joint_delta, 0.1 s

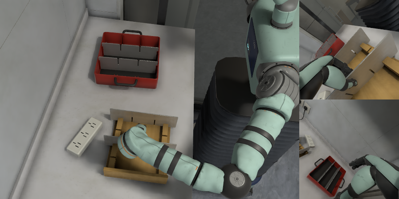R joints 147 62 -68 113 -116 128 -139, 349 -64 483, 0 0 -100, 100 0 0, 81, tips 13 -10 103, 18 89 104, 3 90 105. L joints 43 72 -30 91 138 -92 -45, 482 324 72, 0 0 -100, 1 100 0, 0, tips 13 -32 105, 20 -44 105, 6 -44 105. Torso joints 184. Base. Camera 462 786 964, 0 -59 -81, -99 -10 7

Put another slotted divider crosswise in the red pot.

L504504500503504497505499t501487495i499502499m499505498 B500500500
